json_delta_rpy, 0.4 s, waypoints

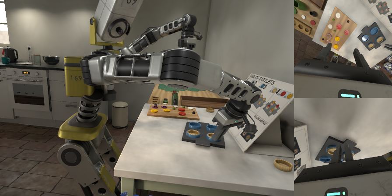R 495 -179 55, -21 35 -91, -86 -51 0, 12. L 419 207 311, 0 0 -100, 26 -97 0, 70. Base. Camera 219 -833 362, 0 97 -25, 100 1 5

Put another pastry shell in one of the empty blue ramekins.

{"right": {"position": {"x": 37.8, "y": -46.0, "z": -0.7}, "rotation": {"roll": -0.7, "pitch": -0.6, "yaw": -25.0}}, "left": {"rotation": {"roll": 0.0, "pitch": -0.1, "yaw": 0.1}}, "base": {"forward": 0.1, "left": 0.0, "turn_left": 0.0}}
